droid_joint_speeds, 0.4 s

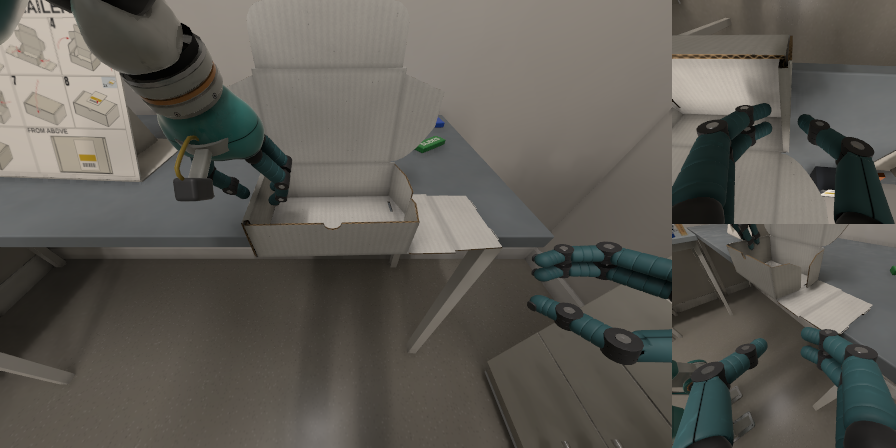R joints -15 18 17 122 82 -70 22, 312 -231 801, 52 73 -44, 81 -58 0, 37, tips 0 -27 146, 12 27 146, -12 26 146. L joints 56 45 -54 120 42 -91 -17, 446 109 829, 37 -6 -93, 4 100 -5, 28, tips 0 24 145, 12 -22 147, -12 -21 146. Torso joints 467. Base. Head 0 45. Camera 189 0 1018, 71 0 -71, 0 -100 0

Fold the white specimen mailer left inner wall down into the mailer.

[0.00, 0.00, 0.00, 0.00, 0.00, 0.00, 0.00, 0.71, 0.000, 0.000, 0.000, 0.000, 0.000, 0.000, 0.000, 0.000, 0.000, 0.22, -0.08, 0.10, 0.04, 0.23, -0.37, 0.12, 0.15, 0.000, 0.079, 0.001, 0.000, -0.083, 0.001, 0.000, -0.084, 0.001, 0.000, 0.000, 0.000, 0.000, 0.00, 0.00]
